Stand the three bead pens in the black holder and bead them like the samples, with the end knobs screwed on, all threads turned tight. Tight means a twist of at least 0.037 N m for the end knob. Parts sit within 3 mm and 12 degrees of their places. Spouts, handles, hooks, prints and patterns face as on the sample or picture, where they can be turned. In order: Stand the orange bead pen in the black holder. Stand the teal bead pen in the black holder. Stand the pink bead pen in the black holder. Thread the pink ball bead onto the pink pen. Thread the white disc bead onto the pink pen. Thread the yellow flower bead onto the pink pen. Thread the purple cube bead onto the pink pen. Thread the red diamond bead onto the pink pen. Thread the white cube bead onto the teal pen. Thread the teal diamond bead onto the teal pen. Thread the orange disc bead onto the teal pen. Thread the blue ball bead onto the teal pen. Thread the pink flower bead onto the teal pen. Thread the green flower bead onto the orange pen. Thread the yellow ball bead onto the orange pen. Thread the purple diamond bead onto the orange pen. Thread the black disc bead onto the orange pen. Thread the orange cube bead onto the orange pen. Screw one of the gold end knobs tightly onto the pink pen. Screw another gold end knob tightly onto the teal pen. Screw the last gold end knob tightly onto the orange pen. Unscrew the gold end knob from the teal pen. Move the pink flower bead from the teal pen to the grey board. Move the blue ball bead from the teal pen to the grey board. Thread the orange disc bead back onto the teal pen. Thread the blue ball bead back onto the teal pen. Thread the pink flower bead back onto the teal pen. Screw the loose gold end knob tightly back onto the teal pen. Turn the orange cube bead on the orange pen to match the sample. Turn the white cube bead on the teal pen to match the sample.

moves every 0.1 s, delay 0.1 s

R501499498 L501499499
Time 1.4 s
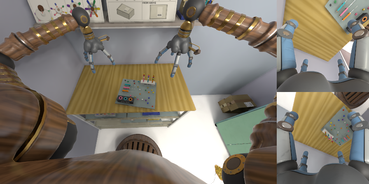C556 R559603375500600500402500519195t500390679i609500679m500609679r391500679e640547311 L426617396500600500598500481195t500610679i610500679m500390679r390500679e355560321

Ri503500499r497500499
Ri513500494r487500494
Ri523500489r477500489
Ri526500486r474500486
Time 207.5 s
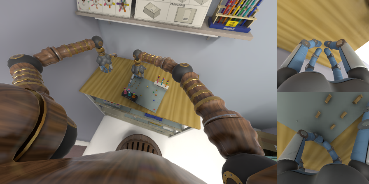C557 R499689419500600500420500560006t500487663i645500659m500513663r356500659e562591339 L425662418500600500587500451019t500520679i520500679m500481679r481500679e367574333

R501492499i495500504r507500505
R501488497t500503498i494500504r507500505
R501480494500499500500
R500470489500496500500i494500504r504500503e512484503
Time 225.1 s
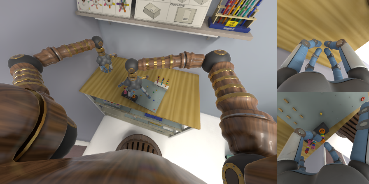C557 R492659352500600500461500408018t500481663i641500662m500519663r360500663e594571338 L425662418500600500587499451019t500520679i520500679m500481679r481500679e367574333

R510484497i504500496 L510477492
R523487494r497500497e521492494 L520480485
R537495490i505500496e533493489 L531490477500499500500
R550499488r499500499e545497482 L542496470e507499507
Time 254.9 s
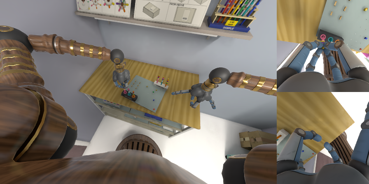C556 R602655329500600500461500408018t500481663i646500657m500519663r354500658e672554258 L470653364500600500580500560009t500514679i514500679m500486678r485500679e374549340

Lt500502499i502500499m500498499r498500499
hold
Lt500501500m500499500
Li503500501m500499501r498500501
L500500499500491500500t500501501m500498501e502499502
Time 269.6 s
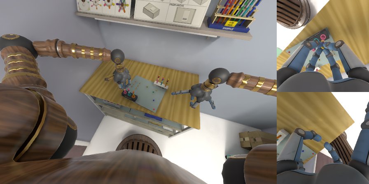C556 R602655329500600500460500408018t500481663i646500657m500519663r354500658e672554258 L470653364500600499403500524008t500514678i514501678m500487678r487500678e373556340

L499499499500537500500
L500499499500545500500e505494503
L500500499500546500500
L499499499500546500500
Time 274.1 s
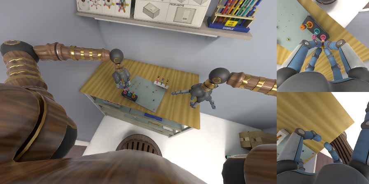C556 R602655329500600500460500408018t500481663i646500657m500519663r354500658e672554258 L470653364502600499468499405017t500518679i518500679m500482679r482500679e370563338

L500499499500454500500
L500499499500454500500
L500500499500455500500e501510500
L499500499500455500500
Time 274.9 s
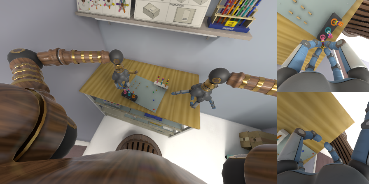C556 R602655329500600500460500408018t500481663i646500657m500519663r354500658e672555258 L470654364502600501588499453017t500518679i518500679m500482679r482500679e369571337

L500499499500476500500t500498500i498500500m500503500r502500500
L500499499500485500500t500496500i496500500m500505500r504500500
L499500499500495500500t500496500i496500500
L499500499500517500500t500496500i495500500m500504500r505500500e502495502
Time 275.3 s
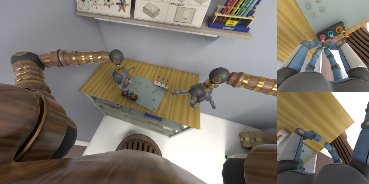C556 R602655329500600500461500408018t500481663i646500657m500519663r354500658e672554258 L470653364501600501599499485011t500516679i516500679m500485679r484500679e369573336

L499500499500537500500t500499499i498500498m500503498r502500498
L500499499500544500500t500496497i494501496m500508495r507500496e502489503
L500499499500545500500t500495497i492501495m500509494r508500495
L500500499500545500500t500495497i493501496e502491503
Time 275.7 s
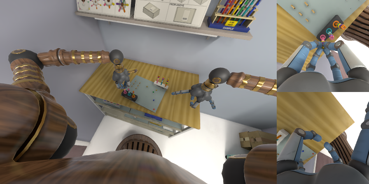C556 R602655329500600500460500408018t500481663i646500657m500519663r354500658e672554258 L470653364501600501577499436008t500515678i514500678m500487678r486500678e369569337

L499500499500545500500m500507496r507499496
L499499499500546500500e503490503
L500499499500546500500
L499499500500545500500e503493503
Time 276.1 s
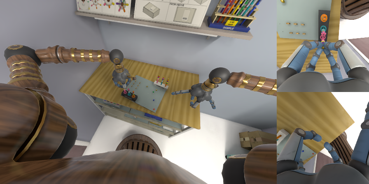C556 R602655329500600500461500408018t500481663i646500657m500519663r354500658e672554258 L470654364501600500517499401008t500514678i514500678m500487678r486500678e370565338

L499499500500545500500e503492503
L500499499500545499500
L500500499500545500500e503493503
L499500499500545500500
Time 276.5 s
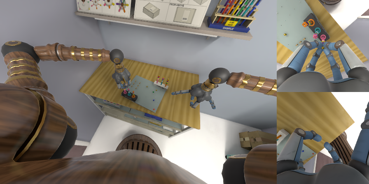C556 R602655329500600500461500408018t500481663i646500657m500519663r354500658e672554258 L470653364502600499449500414008t500514678i514500678m500487678r486500678e371561339

L499499499500546500500e504493503
L500499499500547500500
L500499499500547500500e505493504
L500499499500547500500
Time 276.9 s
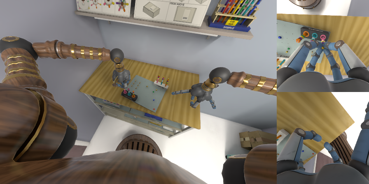C556 R602654329500600500461500408018t500481663i646500657m500519663r354500658e672553258 L470653364500600498405500469008t500514678i514500678m500487678r486500678e372557340

L499500499500546500500e504495503
L499500498500531500500m501507497
hold
L499499499500502500500
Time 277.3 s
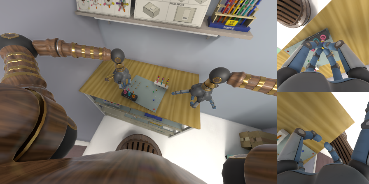C556 R602654329500600500461500408018t500481663i646500657m500519663r354500658e672554258 L470653364499600498403500523008t500514678i514500678m500487678r486500678e373555340

hold
hold
L500499499501519500500e502495502
L500499499501539500500
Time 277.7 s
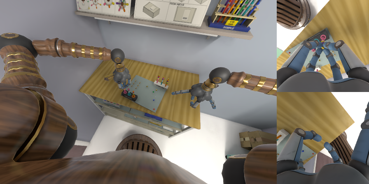C556 R602654329500600500461500408018t500481663i646500657m500519663r354500658e672554258 L470653364499600498404500528008t500514678i514500678m500487679r486500678e373554340

L500499499500546500500
L499500499500547500500e504495502
L499500499500546500500
L499499499500546500500e504494502
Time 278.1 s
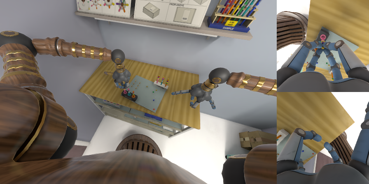C556 R602654329500600500461500408018t500481663i646500657m500519663r354500658e672554258 L470653364498600500445499584007t500514678i514499678m499487678r487501678e374552341

L499499499500546500500i494502497m503507496r506498497
L500499499500546500500e503494502
L500499499501547500500i494504497m504507496r506497497
L499499499501547500500
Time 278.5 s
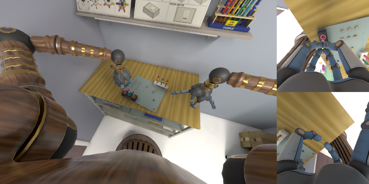C556 R602655329500600500461500408018t500481663i646500657m500519663r354500658e672554258 L470653364498600501514499599007t500514678i514498678m499487678r487501678e375549341

L499500499500546500500e503494501
L499500500500546500500i494505497m504506496r505497497
L499499500500537500500
L499499499500519500500
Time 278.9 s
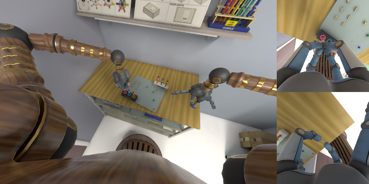C556 R602655329500600500460500408018t500481663i646500657m500519663r354500658e672554258 L470653364499600502574499567008t500515678i514499678m499487678r487500678e375547341

hold
hold
Lt500496498i495501498m501505498r505499498
Lt500498499i498500499m500502499r502500499
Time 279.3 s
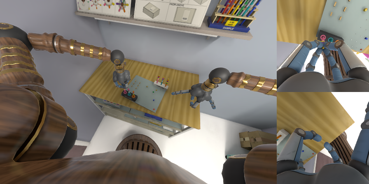C556 R602655329500600500461500408018t500481663i646500657m500519663r354500658e672554258 L470653364499600502581499559008t500515678i514501678m501487678r486499678e375547341

Lt500501500i501500500m500499500r499500500
Lr499500500
Lt500502500i502500500m500498500r498500500
Lt500502500i502500500m500498500r498500500
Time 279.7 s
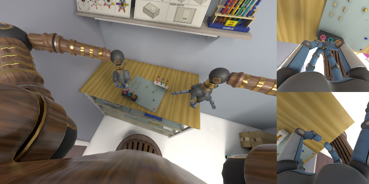C556 R602655329500600500461500408018t500481663i646500657m500519663r354500658e672554258 L470653364499600502580499559011t500516678i515501678m501486678r485500678e375547341

Lt500502500
Li502500500m500497500r498500500
Lt500501500i502499500m500497500r498500500
Lt500501501i502499501m499497501r498500501
Li502499501r498500501
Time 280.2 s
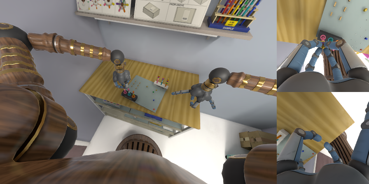C556 R602655329500600500461500408018t500481663i646500657m500519663r354500658e672554258 L470653364499600502580499559016t500518678i518500678m501482678r482500678e375547341

Lt500501501
Lt500501500m500499500
L500500499500499500500
L500497499500490500500
L499493499500478500500e500498500
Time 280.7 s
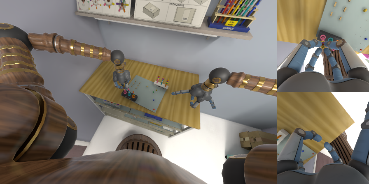C556 R602655329500600500461500408018t500481663i646500657m500519663r354500658e672554258 L470653364499600502576499564019t500520679i519500679m500481679r481500679e375547341

L499492499500467500500e502497501
L500493499500458500500e503500502
L500493499501455500500e500502501
L500493499500454500500e501501501
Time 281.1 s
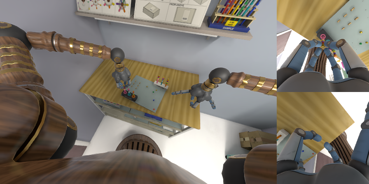C556 R602655329500600500460500408018t500481663i646500657m500519663r354500658e672554258 L470650364498600502526499596019t500520679i519500679m500481679r481500679e375546341

L499493499500454500500e501500501
L499494499500453500500e501501501
L500494499500452500500e501499501
L500495499500452500500e501501501
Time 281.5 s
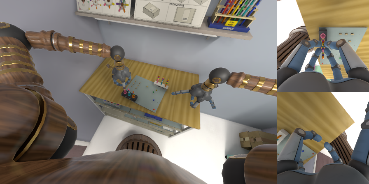C556 R602655329500600500460500408018t500481663i646500657m500519663r354500658e672554258 L470647364498600500455499589019t500520679i519500679m500481679r481500679e375546340

L499497499500452500500e501504501
L499499500500452500500
L499499500500453500500e501502501
L499499499500454500500
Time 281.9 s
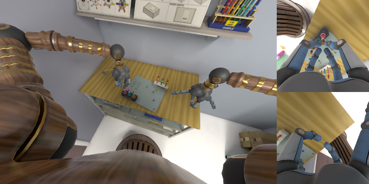C556 R602655329500600500461500408018t500481663i646500657m500519663r354500658e672554258 L470646364499600498407499535019t500520679i519500679m500481679r481500679e374547340

L499499499500454500500e500501500
L499500499500454500500
L499500499500454500500
L499500499500454500500e499503500
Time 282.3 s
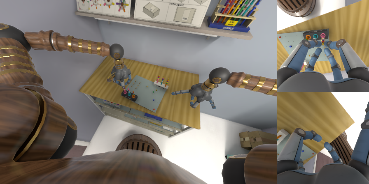C556 R602655329500600500461500408018t500481663i646500657m500519663r354500658e672554258 L470646364500600498406499465019t500520679i519500679m500481679r481500679e373548340

L499499499500454500500
L505499502500462500500e504503504
L514500505501474500500e514502511
L524499509501477500500e522502517
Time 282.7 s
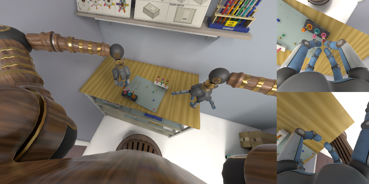C556 R602655329500600500460500408018t500481663i646500657m500519663r354500658e672554258 L473646366501600498440499420019t500520679i519500679m500481679r481500679e376548342

L533499513500472500500e530505522
L538499515500468501500e536506525
L539500515500467501500e538506524
L539499515501467500500e538504521
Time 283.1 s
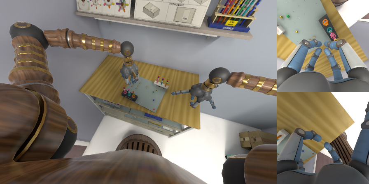C556 R602655329500600500461500408018t500481663i646500657m500519663r354500658e671554258 L489647372500600498483498401019t500520679i519500679m500481679r481500679e390550352

L538499515501467500500e538506519
L537504515501467500500e537508517
L537512515502468500500e539512516
L535523515502469500500e537520514
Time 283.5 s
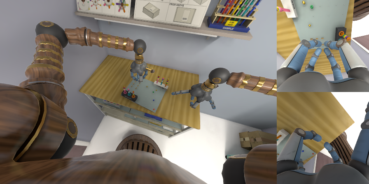C556 R601655329500600500461500408018t500481663i646500657m500519663r354500658e671554258 L506649380499600499534499406019t500520679i519500679m500481679r481500679e408553360

L533533514501471499500e537525512
Re500501502 L529541512501475499500e534529509
L523547510501479499500e529534506
L516543506502485499500e522531503
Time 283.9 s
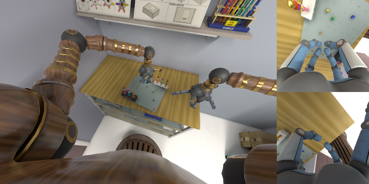C556 R601655329500600500460500408018t500481663i646500657m500519663r354500658e671554257 L520667386500600499568499427019t500520679i519500679m500481679r481500679e423565364

L508534503502491499500e514523501
L502519501
L499507499
hold
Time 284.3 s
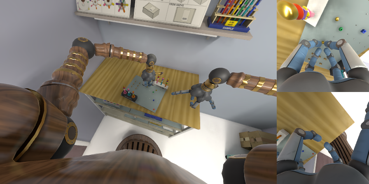C556 R601655329500600500461500408018t500481663i646500657m500519663r354500658e671554257 L523677387500600500574500432019t500520679i519500679m500481679r481500679e426571364

L498499499500500500500
hold
hold
L499505500
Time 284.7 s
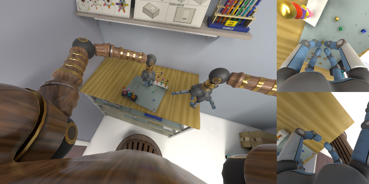C556 R601655329499600500460500408018t500481663i646500657m500519663r354500658e671554257 L522677387500600500574500432019t500520679i519500679m500481679r481500679e426571364

L498514500
L498518499
L498516500t500499500i499500500
L499511499t500495500i495500500m500505500r505500500
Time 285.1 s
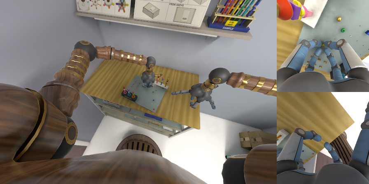C556 R601655329499600500461500408018t500481663i646500657m500519663r354500658e671554257 L522684387500600500574500432019t500520679i519500679m500481679r481500679e427576364

L499505499
Lt500495500i495500500r505500500e504498501
Lt500498499i497500499m500502499r502500499
Lt500496498i493500497m500506497r506500497
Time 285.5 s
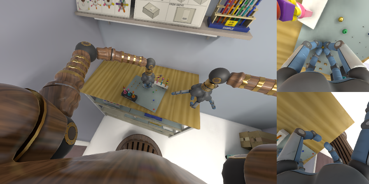C556 R601655329499600500461500408018t500481663i646500657m500519663r354500658e671554258 L522685387500600500574500432010t500515679i515500679m500485679r485500679e428576364

Lt500495497i492500495m500507496r508500495
hold
L499498499i493500496r507500496
L499497499
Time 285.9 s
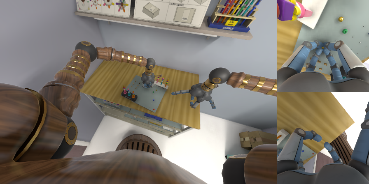C556 R601655329499600500461500408018t500481663i646500657m500519663r354500658e671554257 L522685387500600500574500432008t500514678i514500678m500486678r486500678e428576364

L499494499
L499492499
L497485498
L494475496500498500500
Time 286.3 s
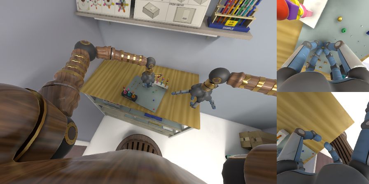C556 R601655329499600500461500408018t500481663i646500657m500519663r354500658e671554257 L522681386500600500574500432008t500513678i514500678m500486678r486500678e426574364

L485464490500496500500e483479499
L475456483500494500500e470470496
L467453479500492500500e464470493
L463454476499491500500e460471489
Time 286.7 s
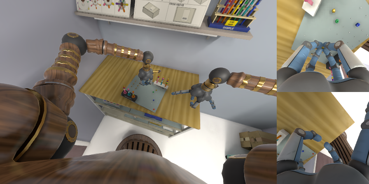C556 R601655329499600500461500408018t500481663i646500657m500519663r354500658e671554257 L512663380500600501579500439008t500513678i514500678m500486678r486500678e413561362

L460458474499489500500e460472486
L457464472499488500500
L454473470499488501500
L452483468499488501500e455484476
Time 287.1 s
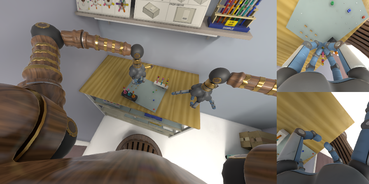C556 R601655329499600500461500408018t500481663i646500657m500519663r354500658e671554257 L494647368500600501589500454008t500513678i514500678m500486678r486500678e394550353

L457492472499489500500e462490477
L467497478499492500500e473497482
L480500487499495501500e485499490
L492501495e498500498
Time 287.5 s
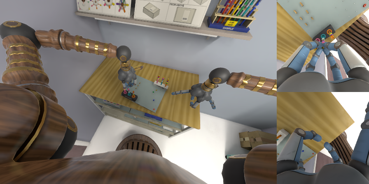C556 R602655329500600500460500408018t500481663i646500657m500519663r354500658e672554258 L480645359501600501594500465008t500513678i514500678m500486678r487500678e380547345

Lm499506497r506501497
hold
L500499498499500500500
L499499498
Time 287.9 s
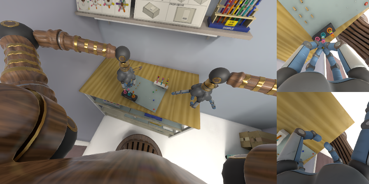C556 R601655329499600500461500408018t500481663i646500657m500519663r354500658e671554258 L480645359500600500594500466008t500514678i514500678m500486678r486500678e380547345

L499501499
L500508499
L500514498
L500514499
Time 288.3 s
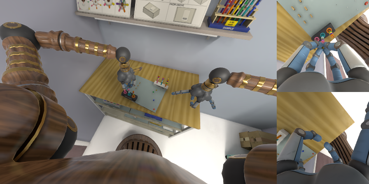C556 R602655329500600500460500408018t500481663i646500657m500519663r354500658e672554258 L480649358500600500594500466008t500514678i514500678m500486678r486500678e381549346

L500510499
L499505499
L499502499
L499501499
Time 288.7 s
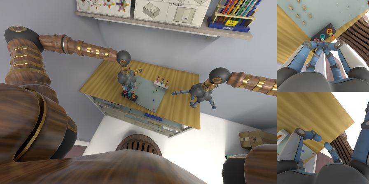C556 R602655329500600500461500408018t500481663i646500657m500519663r354500658e672554258 L480652358500600500594500466008t500514678i514500678m500486678r486500678e381551346

L499501499
L499501499
L500501499
hold
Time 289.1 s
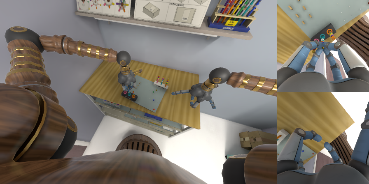C556 R602655329500600500460500408018t500481663i646500657m500519663r354500658e672554258 L480652358500600500594500466007t500513678i513500678m500486678r486500678e381552346

L499501499
hold
hold
hold
